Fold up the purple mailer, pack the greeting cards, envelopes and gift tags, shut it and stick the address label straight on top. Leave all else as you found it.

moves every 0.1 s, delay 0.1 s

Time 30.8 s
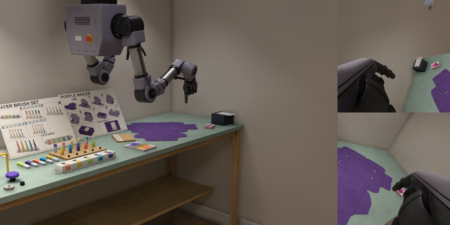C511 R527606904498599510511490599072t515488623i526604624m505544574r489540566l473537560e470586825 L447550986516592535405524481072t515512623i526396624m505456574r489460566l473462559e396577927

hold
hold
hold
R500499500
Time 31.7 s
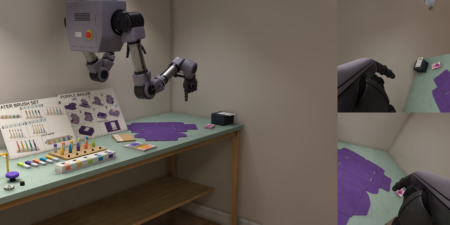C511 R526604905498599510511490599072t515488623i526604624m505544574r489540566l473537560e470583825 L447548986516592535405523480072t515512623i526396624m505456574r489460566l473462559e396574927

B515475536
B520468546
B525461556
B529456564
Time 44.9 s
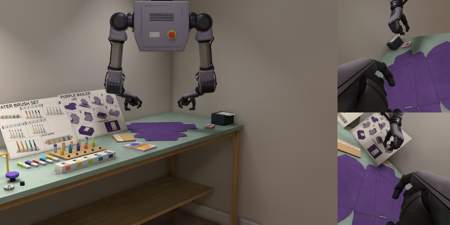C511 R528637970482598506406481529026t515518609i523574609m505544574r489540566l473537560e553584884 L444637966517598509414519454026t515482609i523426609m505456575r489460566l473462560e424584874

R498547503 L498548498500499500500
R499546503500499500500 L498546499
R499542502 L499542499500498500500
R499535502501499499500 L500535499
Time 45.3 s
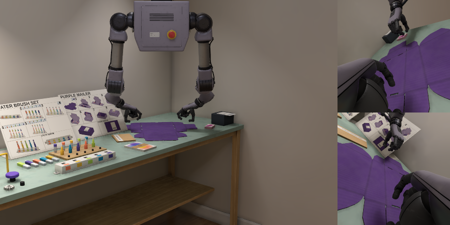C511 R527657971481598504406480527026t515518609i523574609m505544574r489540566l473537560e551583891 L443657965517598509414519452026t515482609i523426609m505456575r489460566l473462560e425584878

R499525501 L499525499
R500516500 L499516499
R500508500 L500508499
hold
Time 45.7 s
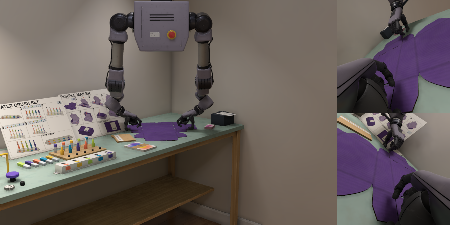C511 R527667971482598505405481526026t515518609i523574609m505544574r489540566l473537560e550581899 L443667965517598509415519451026t515482609i523426609m505456575r489460566l473462560e425583883

hold
hold
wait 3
R500501500 L500501500
R500504500 L500503500
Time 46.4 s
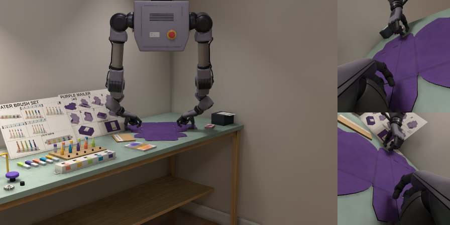C511 R526667971482598505405481526026t515518609i523574609m505544574r489540566l473537560e550581899 L443667965517598509415519451026t515482609i523426609m505456575r489460566l473462560e425583883

R500505500 L500505501
R500505500 L500505501
R500505501 L500505500
R500505500 L500505499
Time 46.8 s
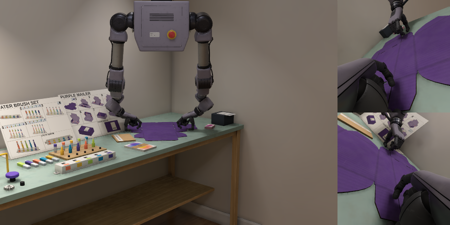C511 R526670971482598505405481526026t515518609i523574609m505544574r489540566l473537560e550580901 L443669965517598509415519451026t515482609i523426609m505456575r489460566l473462560e425583885

R500505500 L500505500
R500505500 L499505500
R500499499 L500499500
L500498499t500500501
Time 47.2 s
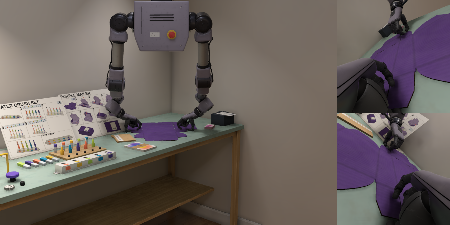C511 R527671972482598505405481526026t516519608i523574609m505544574r489540566l473537560e550580903 L443671965517598509415519451025t516481608i523426609m505456575r489460566l473462560e425583886

R499500499
hold
hold
Rt501500500
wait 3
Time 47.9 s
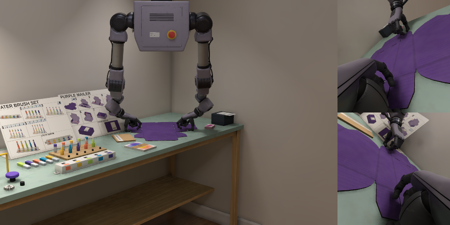C511 R526670971482598505405481526026t516518609i523574609m505544574r489540566l473537560e550580902 L443670965517598509415519451025t516481609i523426609m505456575r489460566l473462560e425583885

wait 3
R499501501 L500501501
R496501503 L501501502
R492501502t499501500 L505501503
R489501500 L508500502
L506500500
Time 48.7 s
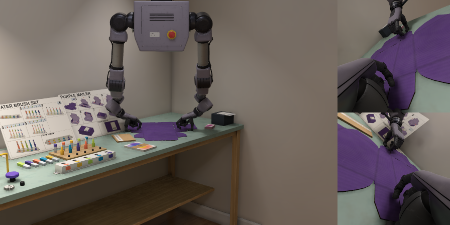C511 R525671972482598505405481526026t516518608i523574609m505544574r489540566l473537560e549580903 L444671965517598509415519451026t516481608i523426609m505456575r489460566l473462560e426583886

R496499499 L504500499
R496493499499498501500 L504494499501506500500
R496487499499496501500 L505487498501511500500t502497499
R494484499500495501500t502504499 L506483499500510500500
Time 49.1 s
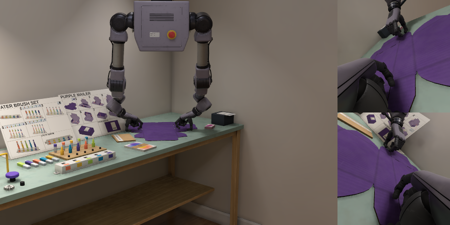C511 R524669972482598504405482525028t514516609i523574609m505544574r489540566l473537560e548580902 L445670965516598509413519455028t514484609i523426609m505456575r489460566l473462560e427583886

R493484498500495501500 L507483500500507500500t502496498
R491485498500496501500t502505498 L509485500500504499500t502495498
R489486498500496501500 L510486500500504499500t502495499
R488487498500496501500t502506499 L512487500500504499500t502495499
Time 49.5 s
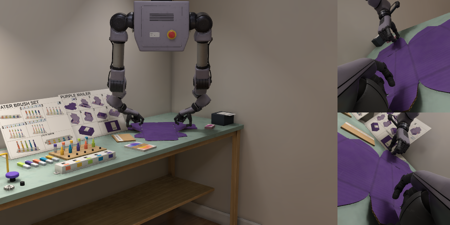C511 R522662971482598503403481518028t514516608i523574609m505544574r489540566l473537560e547581899 L447662965517598508408519465028t515484608i523426609m505456575r489460566l473462560e428583885

R487488498500496501500 L513489500499504499500t501495500
R491494498t502506500 L508495499t501495500
R496500499
R503507500499502500500 L496506499500498500500
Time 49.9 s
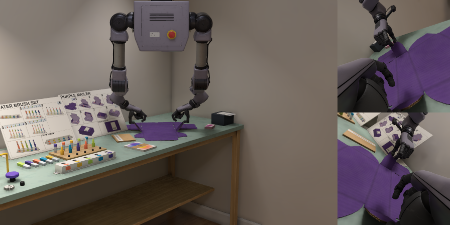C511 R518657971481598503403481513026t516518607i523574609m505544574r489540566l473537560e545582897 L451657965518598506406519470026t516482607i523426609m505456575r489460566l473462560e430583885

R509512501499504500500t501504501 L490512499500496500500t501496501
R511513501500504501500 L488513498500496499500t500496501
R511512500500504501500 L488512498500496499500
R512510501500504501500 L487510499501496500500t500497501
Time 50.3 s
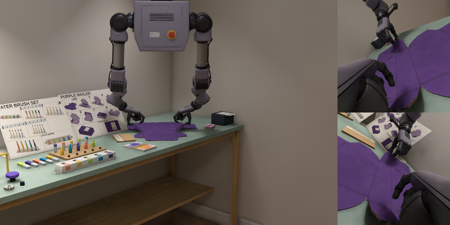C511 R522661972481598503403481517025t516519608i523574609m505544574r489540566l473537560e547581899 L447661965517598506408519466025t516480608i523426609m505456575r489460566l473462560e427583885

R511509501500503500500 L488509499
R504515502500500497500t499498500 L496516500499500503500t499502500
R493521501500497495500t499496500 L507521503498502504500t499504499
R484514500500494499500 L517514504500505501500
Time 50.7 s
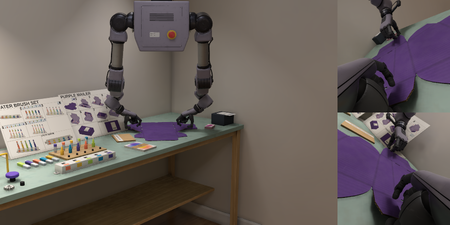C511 R525667972483598503404482520022t517522608i523574609m505544574r489540566l473537560e549580902 L443667964516599507409517463022t516478609i523426609m505456575r489460566l473462560e425583887

R479503497501492503500 L520503501501508497500t500502500
R484495496501491503500 L516495498501509497500
R492490497500492502500 L508490499501509499500
R495485499500495503500 L507486499500505498500
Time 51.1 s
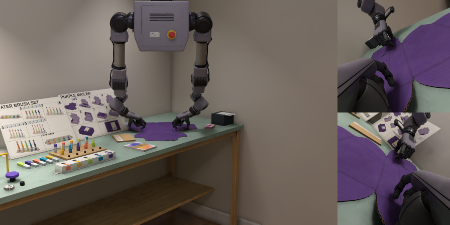C511 R518669971481598502402481509026t516519608i523574609m505544574r489540566l473537560e545578908 L450669965518598506406519473026t515481608i523426609m505456575r489460566l473462560e429582893

R492483499500498504500 L508483500500502496500
R489484498499500504500 L511484500501500495500
R486486498500500505500 L513486502501500495500
R484488498500500505500 L516488502501500495500
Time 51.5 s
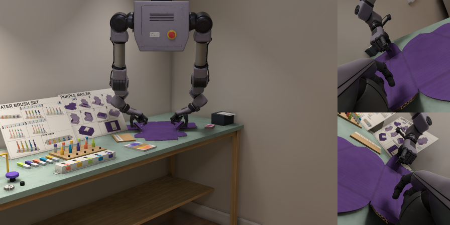C511 R514662970476597501403476505026t516518608i523574609m505544574r489540566l473537560e544579904 L454662965523597506405524478026t515482609i523426609m505456575r489460566l473462560e430582891

R483491498500500505500t499500500 L517490502501500495500
R482494499500500505500 L518493501501500495500
R482496499500500505500t500501500 L518496502501500495500t500499499
R481499498500500505500 L519500502501500495500
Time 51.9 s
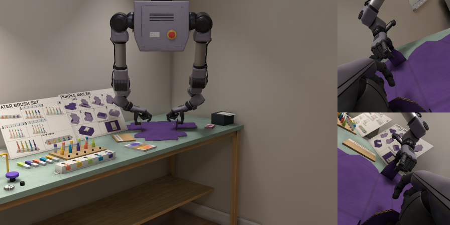C511 R507658969469595501405469504027t515517609i523574609m505544574r489540566l473537560e542580902 L462658966530595507407531478026t516482609i523426609m505456575r489460566l473462560e433583889

R481503498500500506500 L519503502501500495500
R483506498500500505500 L517506501501500495500
R484508498500500505500t500502499 L516508502502500495500
R486511498500500504500 L513511502501500496500t500499500
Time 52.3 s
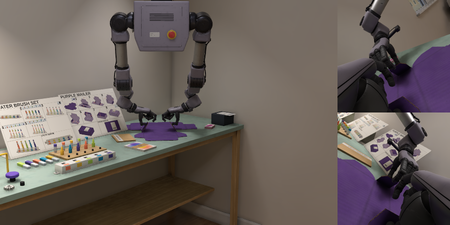C511 R499659969462592501408462504027t515518609i523574609m505544574r489540566l473537560e539579904 L470659966537592509410538479026t515482608i523426609m505456575r489460566l473462560e436582892

R488513499501500503500 L512514501
R490516499502501501500t500501500 L510516501501500499500
R490516498503500500500t500500501 L510516501t500499501
R490511499 L509511501t500500501
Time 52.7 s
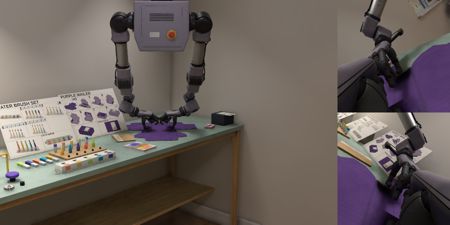C511 R494665968457590503410457504023t515520607i523571609m505544574r489540566l473537560e538576912 L475665967541590510412543480023t516481608i523429609m505456575r489460566l473462560e436580899

R491503499500500499500i501507501 L508502501i501494501
R496495498499500498500t500499501i501508501 L505495499i501492501
R500485499498500498500i501509500 L501485499t498501501i501491501
R503479501498500498500t500498500i501508500 L496479499t499501500i501492500
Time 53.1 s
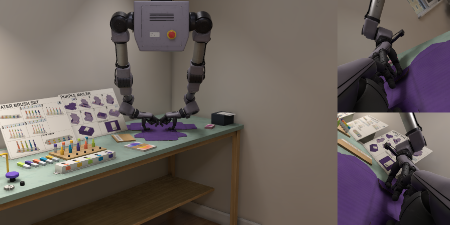C511 R494665968456590503410456503023t515520608i523571610m505544574r489540566l473537560e539575914 L475666967542590510412544480023t516481608i523429610m505456575r489460566l473462560e436580900

R507479502499501498500 L492478499499499502500
R512481502500502496500 L487481499499498504500i500499500
R516483501499504494500i500497500 L485484499499496505500i500503500
R517484502499505494500i500496500 L484484499498495506500i500504500
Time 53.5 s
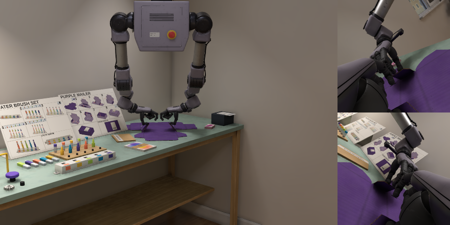C511 R497656969459591502409459505029t516518608i524579610m505544574r489540566l473537560e539580902 L471656967540591510411541479028t515482608i524421610m505456575r489460566l473462560e435583891

R516486502500504495500t500501500 L484485499498496506500
R510492502500502497500 L491491500499497503500
R503497501i500499500 L497497500500499501500
hold
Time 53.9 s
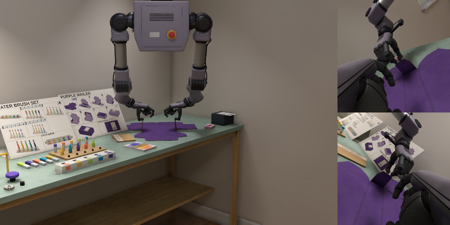C511 R504651970465594504407465511026t516518608i523575610m505544574r489540566l473537560e540582895 L465651966533594510410534472026t515482608i523425610m505456575r489460566l473462560e435584884

hold
hold
hold
hold
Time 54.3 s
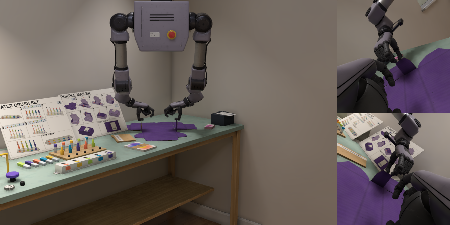C511 R504651970466594504407465511026t516519608i523574610m505544574r489540566l473537560e540582895 L465651966532594510410534472026t515482608i523425610m505456575r489460566l473462560e435584884

R500498500 L500498500
R500486500 L500486500
R504475499500501499500 L499472501500499500500
R522480494499503498500 L493463504501496501500
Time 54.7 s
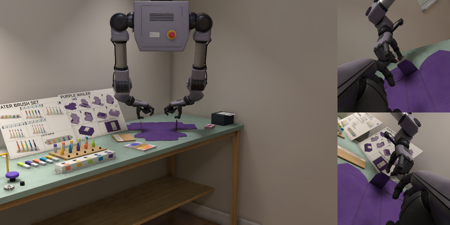C511 R504646970466594504407465511026t516519608i523574610m505544574r489540566l473537560e540582894 L465646967532594511410534472026t515482608i523425610m505456575r489460566l473462560e435584883

R541493487498506498500 L487459508502493503500
R550499485499507497500 L485458510502491503500
R552500485499507497500 L483456511502490503500
R549500486498507497500 L483458511502490504500
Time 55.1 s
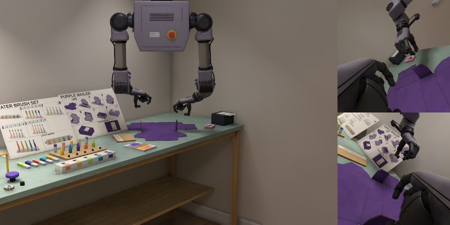C511 R522643965470595505407470520026t516519608i523574610m505544574r489540566l473537560e551584884 L459628970527595517413531463026t515482608i523425610m505456575r489460566l473462560e434584877

R551499485498508496500 L484457511502490504500
R551499485499508497500 L485458511502491503500
R550500485499507497500 L484458511503491503500
R549500486499507497500 L484458511503490504500
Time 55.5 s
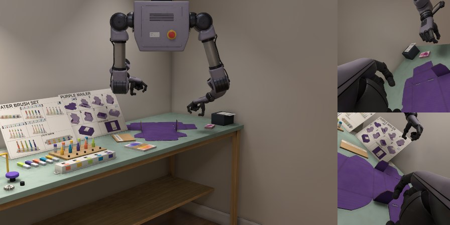C511 R544642958476597506408475531026t516519608i523574610m505544574r489540566l473537560e571581874 L451609975519595523417528451026t515482608i523425610m505456575r489460566l473462560e432584877

R550499485498507496500 L483457511502490504500
R551499485498507496500 L484457511502490504500
R549499486499507497500 L484457512503491504500
R550499486499507497500 L484457511503491503500
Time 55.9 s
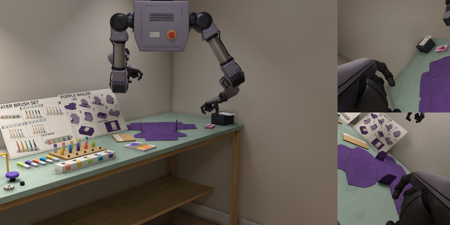C511 R566642951482598506411481542026t516519608i523574610m505544574r489540566l473537560e590572867 L444590981510595529424526440026t515482608i523425610m505456575r489460566l473462560e431584881

R550499486499507497500 L484458511502490503500
R549500486499507496500 L484458511502490504500
R550499486498507496500 L485458511502491504500
R550499486498507497500 L484457512502491504500
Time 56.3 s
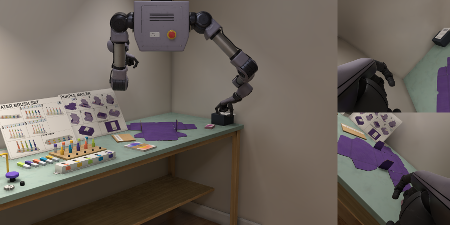C511 R589641945488599506415486552026t516519608i523574610m505544574r489540566l473537560e606559863 L436570985500594534432525431026t515482608i523425610m505456575r489460566l473462560e430582892

R550499486499508497500 L484458512502490504500
R550499485499508496500 L484457511502490504500
R547499486499507496500 L485459510502491504500
R528499492499504498500 L491475507
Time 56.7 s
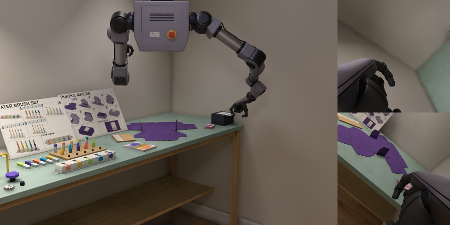C511 R611641938493600505421492561026t516519608i523574610m505544574r489540566l473537560e616546863 L429552991490593536442524422026t515482608i523425610m505456575r489460566l473462560e430577908

R509500497 L497492503501498501500
hold
hold
hold
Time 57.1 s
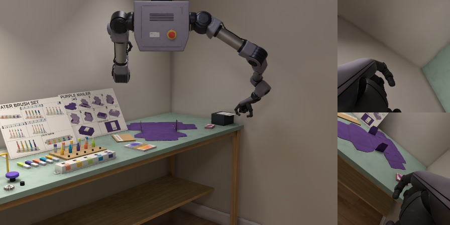C511 R616641937494600504423493563026t516519608i523574610m505544574r489540566l473537560e618543864 L427547992488592537444524421026t515482608i523425610m505456575r489460566l473462560e431574913

Rt500499502i500502503m500500502
R500500500t500494509i501510511m500502515r500499507l500499502
Rt499483515i502521515m500516537r500505532l501499519
Rt500475512i502522511m500549546r498536552l497516542
Rt500478505i501516503m500558532r495564544l490551543
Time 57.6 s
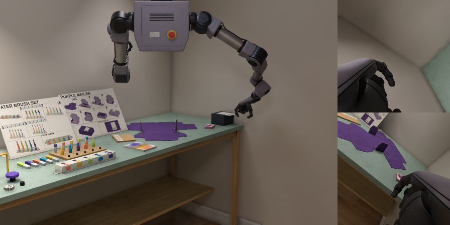C511 R616641937494600504423493563040t515512618i524587622m505546593r489538578l474535566e618543864 L427548992488592537444524421026t515482608i523425610m505456575r489460566l473462560e431574913

Rm500539511r495558520l487562522
Rt500494499i501505499m500520501r498526502l491543501
Rt500497499m500508500r499511498l496519494
Rl498507496
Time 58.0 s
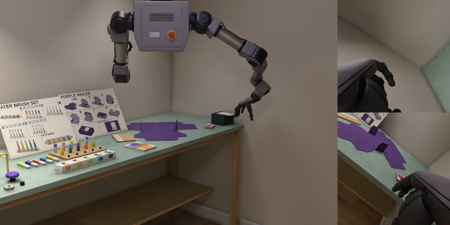C511 R616641937494600504423493563096t515489623i526604625m505602625r484601622l462595607e618543864 L427548992488592537444524421026t515482608i523425610m505456575r489460566l473462560e431574913

Rl499504498 B499500503
Rr500501500 B495501513
B490503528
B484505543
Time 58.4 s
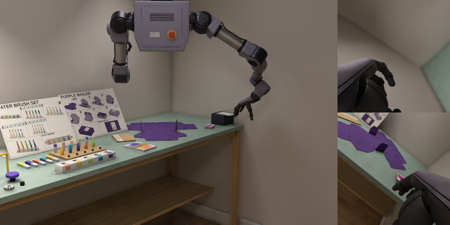C511 R615641939494600504422493562096t515488623i526606624m505606626r484606621l460601604e618543865 L425547990487592537445524420026t515482608i523425610m505456575r489460566l473462560e430574912

B480506555
B477507563
B476507567
B476506566
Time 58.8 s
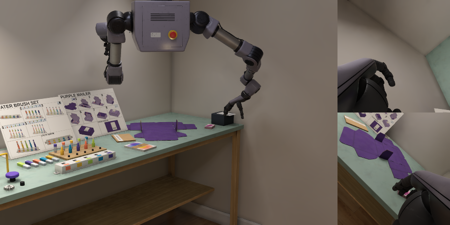C511 R599641949494600503413493549096t515488623i526606624m505606626r484606622l460602603e614543877 L404548970482592534459524412026t515482608i523425610m505456575r489460566l473462560e421574893

B479505559
B482505549
L500500500 B487504535
B493502519
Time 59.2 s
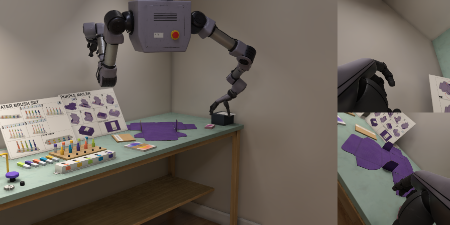C511 R580641957493600502406493532096t515488623i526606624m505606626r484606622l460602603e608543890 L384548943476592530475524406026t515482608i523425610m505456575r489460566l473462560e414574870

B498502509
B498505515
B495510531
B492515547
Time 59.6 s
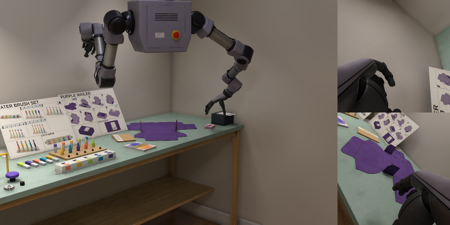C511 R573641960493600502404493527096t515488623i526606624m505606626r484606622l460602603e605543894 L378548935474592529480524405026t515482608i523425610m505456575r489460566l473462560e413574864

B490519558
B488521565
B488522566
B488521566
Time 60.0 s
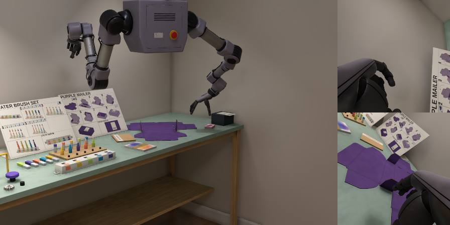C511 R547641965493600500401493511096t515488623i526606624m505606626r484606622l460602603e589543905 L359547908470592524496524403026t515482608i523425610m505456575r489460566l473462560e405574844

B490518556
B492514545
B494510532
B497505515
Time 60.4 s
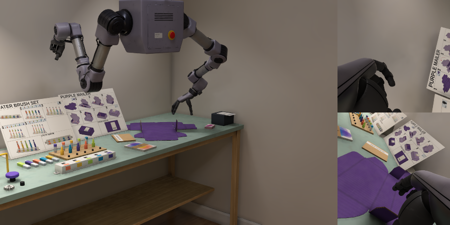C511 R519641966493600499400493493096t515488623i526606624m505606626r484606622l460602603e571543914 L344548877466592519513524404026t515482608i523425610m505456575r489460566l473462560e401574822

hold
hold
hold
hold
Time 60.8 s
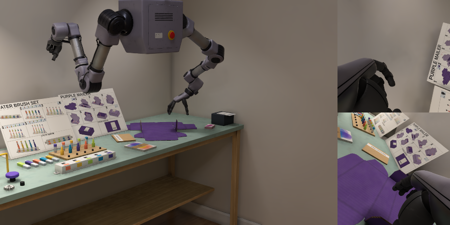C511 R515641966493600499401493490096t515488623i526606624m505606626r484606622l460602603e569543915 L343548872465592518516524404026t515482608i523425610m505456575r489460566l473462560e401574818

hold
hold
hold
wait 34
R499512501t500508502i499495501m500497500r500497500l500498501
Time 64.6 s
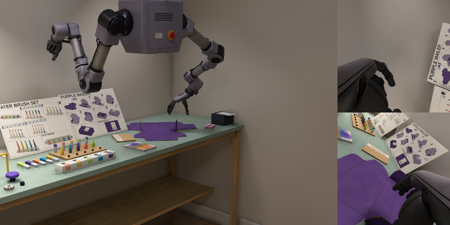C511 R515641966493600499401493490096t515488623i526606624m505606626r484606622l460602603e569543915 L343548872465592517516524404026t515482608i523425610m505456575r489460566l473462560e401574819

R497524501t500510502i499493501m500495500r500495500l501497502
R495529500t500509501i499493501r500495500
R497527502t500505500i500495500m500496500r500495500l501498501
R497524502t500504500i500496500m500496500r500495500l501496502
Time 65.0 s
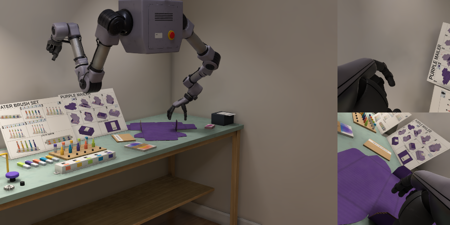C511 R514651966493600499401493490087t515498625i525598626m505602626r484601622l461599605e562552913 L343548872465592517516524404026t515482608i523425610m505456575r489460566l473462560e401574819

R497520500t500505500i500496500m500496500r500495500l501496502
R499515500t500505500i500496500m500496500r500495500l501495502
R500510501t500505500i500496500m500496500r500495500
R500505501t500505500i500496500m500495500r500495500l501497501
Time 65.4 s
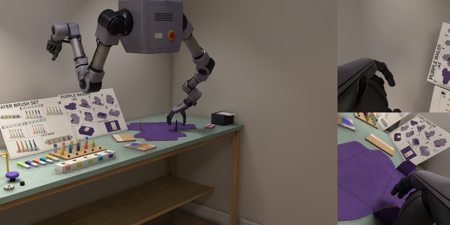C511 R513659967493600499401493490077t515503624i525592626m505597626r485594622l462593608e553560912 L343548872465592517516524404026t515482608i523425610m505456575r489460566l473462560e401574819

Rt500505500i500496500m500495500r500495500l501497501
Rt500504500i500496500m500495500r500495500l501494501
Rt500504500i500496500m500495500r500495500l502492501
Rt500504500i500496500m500495500r500495500
